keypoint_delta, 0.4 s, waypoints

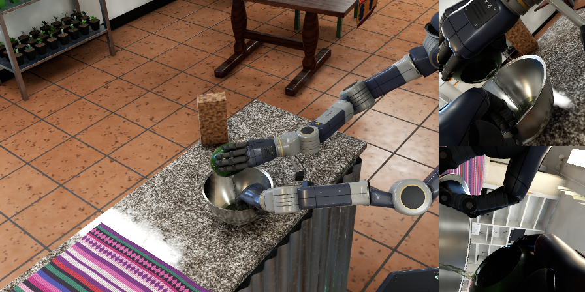R -27 1023 1291, -85 37 38, -51 -34 -79, 96, tips 17 -20 120, 24 115 120, 3 111 127, -14 107 122, -33 89 108. L 40 1124 1180, -13 97 22, 50 26 -82, 3, tips 15 -40 124, 21 -59 123, 5 -58 122, -12 -71 122, -28 -73 109. Camera 1228, -4 60 80, 100 6 0

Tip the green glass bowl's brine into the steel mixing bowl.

R506515489489443522497469508t491512503i499493503m500489502r502488503l504494501 L500500500498499504503501496t500489496i500503499m500505498r500499500l500501500
